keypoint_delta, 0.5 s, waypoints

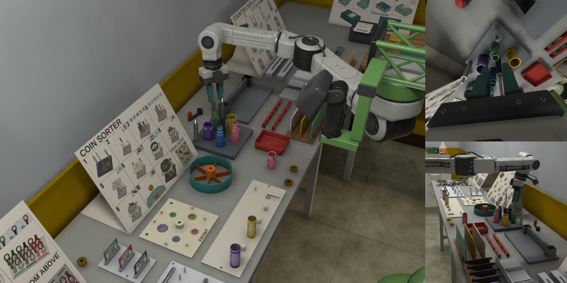R 1 939 1444, 6 99 -12, 91 -1 42, 27. Base. Camera 1098, -1 62 78, 100 1 0

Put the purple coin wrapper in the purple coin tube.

R506426441495500501504499503 B500500500
